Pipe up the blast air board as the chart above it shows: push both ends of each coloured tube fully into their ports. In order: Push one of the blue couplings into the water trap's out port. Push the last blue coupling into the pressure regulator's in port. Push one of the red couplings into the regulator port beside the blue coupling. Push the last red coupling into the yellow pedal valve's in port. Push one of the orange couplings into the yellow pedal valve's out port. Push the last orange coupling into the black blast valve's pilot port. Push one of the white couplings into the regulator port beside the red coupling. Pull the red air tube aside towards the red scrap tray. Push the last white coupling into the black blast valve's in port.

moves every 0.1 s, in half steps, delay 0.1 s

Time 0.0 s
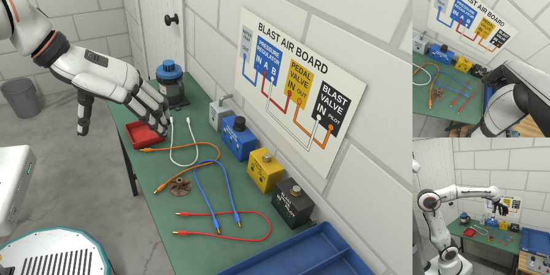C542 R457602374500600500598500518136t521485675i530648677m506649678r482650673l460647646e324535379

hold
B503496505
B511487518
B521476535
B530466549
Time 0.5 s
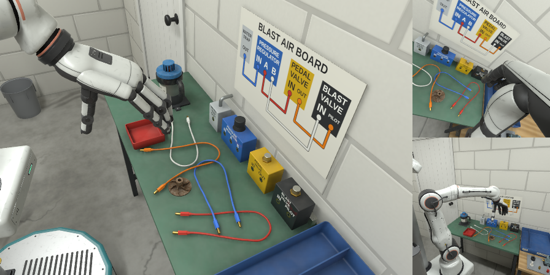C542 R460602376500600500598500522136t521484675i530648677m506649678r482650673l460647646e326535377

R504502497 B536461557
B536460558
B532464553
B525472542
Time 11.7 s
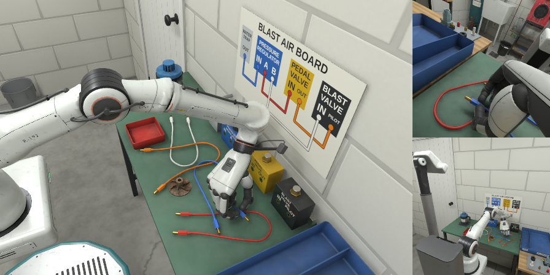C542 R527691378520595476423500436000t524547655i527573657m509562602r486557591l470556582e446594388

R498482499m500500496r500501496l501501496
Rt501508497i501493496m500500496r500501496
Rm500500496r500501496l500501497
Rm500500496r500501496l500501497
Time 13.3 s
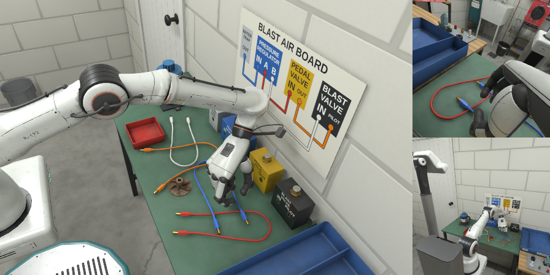C542 R526685386520595476423500436016t524537655i525590657m509561601r486557589l470556581e445593392

R502500494t501504500m500501503r500500503l500500503
R514510480497502497500r500500503
R524522464493504495500t500502500r500500502
R526532463493504495500
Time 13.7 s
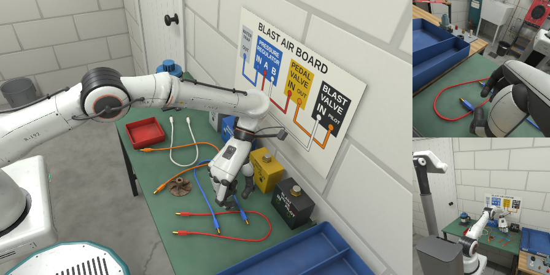C542 R529687383521594474422500437013t525541655i525591657m509562605r486558593l469555585e445594391

R522534470496502494500
R514532480498502495500
R506528489
R501526496498500499500
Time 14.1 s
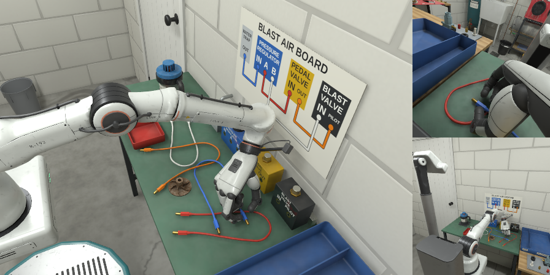C542 R533694378523593471421500439013t524542655i525591657m509562605r486558593l469555585e449603389

R499522497
R498514499
hold
hold
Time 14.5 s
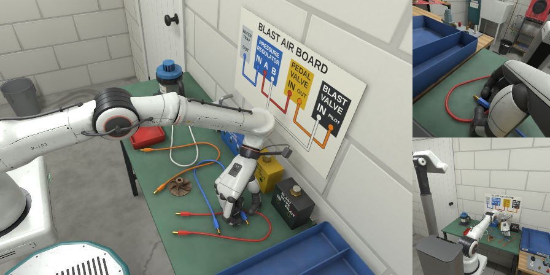C542 R533698377523593470421500439012t525543654i525591657m509562605r486558593l469555585e449607389

R494504504t499501501i500497500
R493502508t499503501i500495500
Ri501495500
Rt499503500i501495500
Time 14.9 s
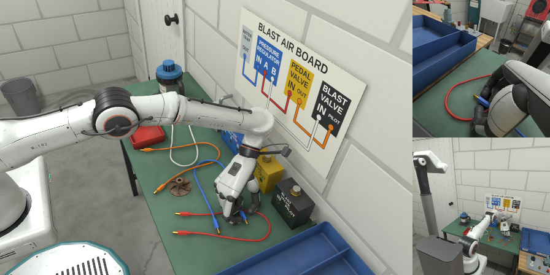C542 R533697378523593471421500439008t526545655i525587657m509562605r486558593l469555585e449606390

R496504501t498503500i500495500
Rt498503500i500495500
Rt498504500i500494500
R494502498t498504500i501494500
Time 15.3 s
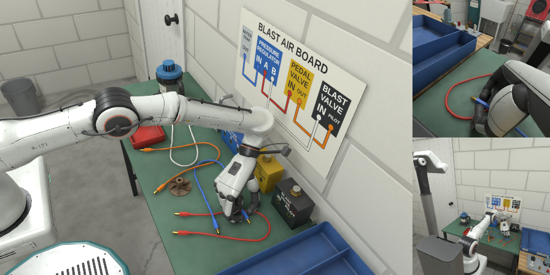C542 R533698379523593471421500439003t526547655i526582657m509562605r486558593l469555585e449607390

R494498498t499499500i501494499
R496492499t499502499i501497498
R496484499t499505498i501495497m500500497r500500497l501500497
R498478499m500500496r500500496
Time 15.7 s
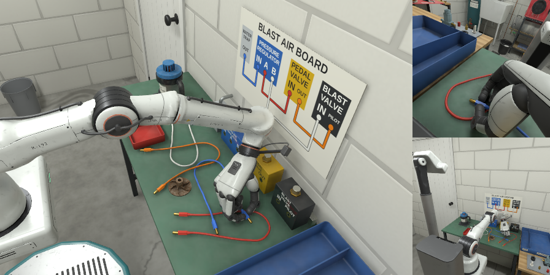C542 R533697379523593470421500439000t525548654i527577656m509562605r486558593l470555585e449606390

R498474499m500500495r500500496l501501496
R498472499t500505498i500495498m500500495r500500496l501501496
R498470499t500504499i500496499m500500496r500500496
R496472499i501496498m500500496r500501496l500501497
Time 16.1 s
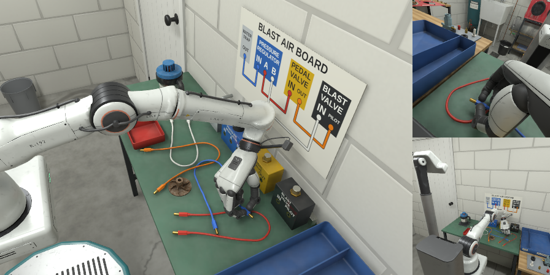C542 R533691379523593471421500439000t524550654i526576657m510562598r486557588l470556579e448603390

R497482497m500500496r499501496l500501497
Rm500500496r499501496l500501497
Rm500500496l500501497
Rm500501497r500502498
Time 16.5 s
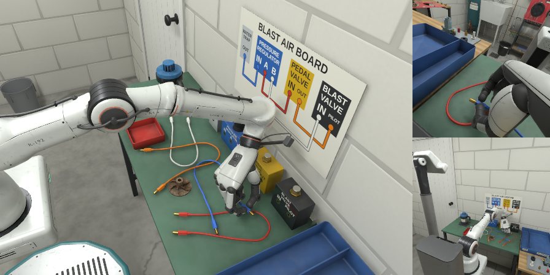C542 R533688379523593470421500439000t524550655i527576657m510562593r486558583l470558575e448601389

R496494499
R490468498
R484436498
R477412500t501505498i501496497m500500499r499501498l500501499
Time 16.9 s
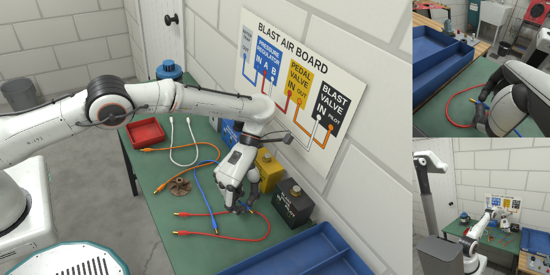C542 R532684378523593470421500439000t524550655i527576657m510563591r486560581l469558574e447598389

R472400500t501506498i501495497
R471396504t501507497i501494496m500501499
R471396511t501508497i501493496r500501499
R470400517t501509496i501492495m500500499
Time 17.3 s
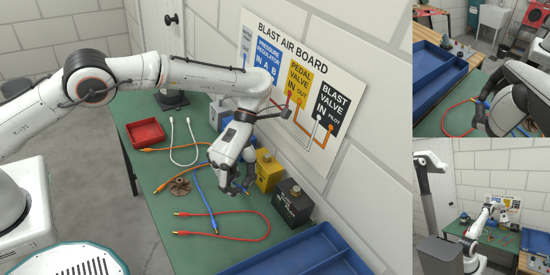C542 R526663379524593471421501438000t525550655i527576657m510564590r485561580l469559573e441582388

R470400525l500500499
R469404533
R468406541
R466416553499500502500
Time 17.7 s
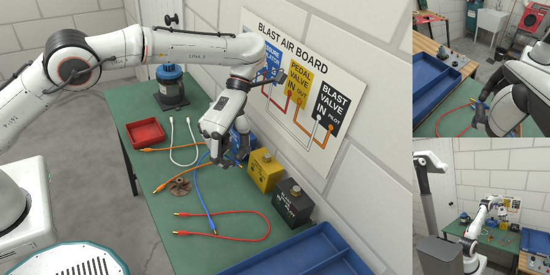C542 R520641385523593471421501438000t525550655i526576657m510564589r486561579l468559572e434572389

R463426561500496500500
R459440566500484500500
R457452565499474502500
R459466560499468502500
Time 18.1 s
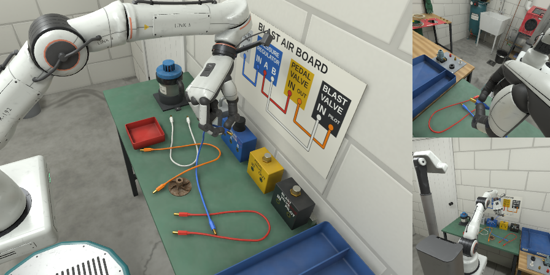C542 R512626399526593473427501431000t525550655i526576657m510564589r486561579l468559572e427566393

R464480551501466503500
R468488546501464503500
R470492542501462503500
R470498540501462503500
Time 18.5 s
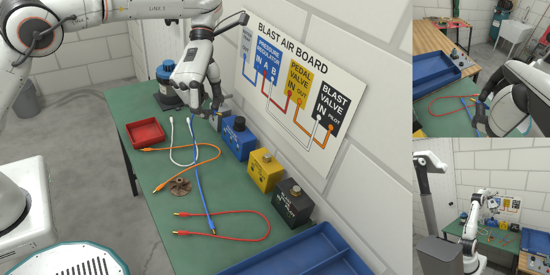C542 R505623411531593481448500415000t525550655i526576657m510564589r486561579l468559572e416557395

R471502538503464503500
R471506538503464503500
R474508537501464503500
R474512535501464503500
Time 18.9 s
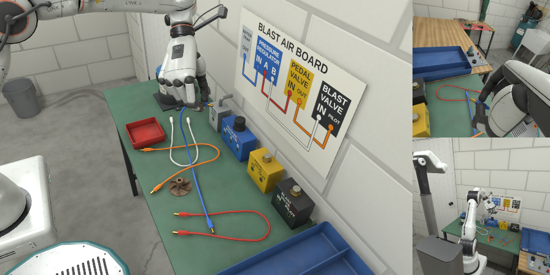C542 R500624420533594491474500403000t525550655i526576657m510564589r486561579l468559572e406550394

R474516535501464503500
R474518537501462503500
R475520538501462503500
R475526540501464503500
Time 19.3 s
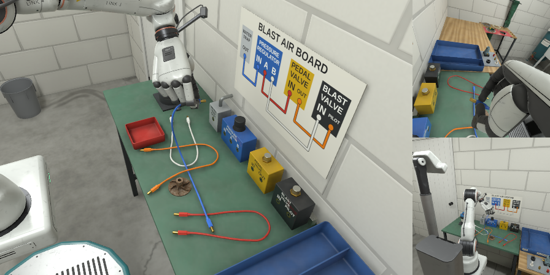C542 R494628429533595500502500400000t525550655i526576657m510564589r486561579l468559572e398545392

R477532540501464503500
R478536543501464503500
R478544549501462503500
R480558554499468502500
